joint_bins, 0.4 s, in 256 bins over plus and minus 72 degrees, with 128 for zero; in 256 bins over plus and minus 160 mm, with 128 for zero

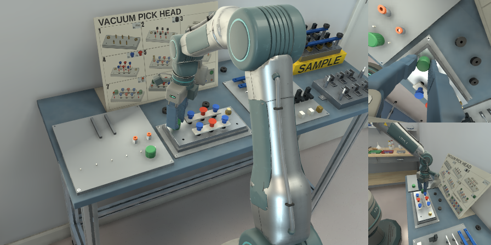R joints 10 29 101 0 50 136, 563 -94 43, -1 0 -100, 56 -83 -1, 29. Torso joints 104. Camera -151 403 824, 60 -44 -67, -51 -86 11

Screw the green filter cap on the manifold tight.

128 128 128 128 128 127 121 128
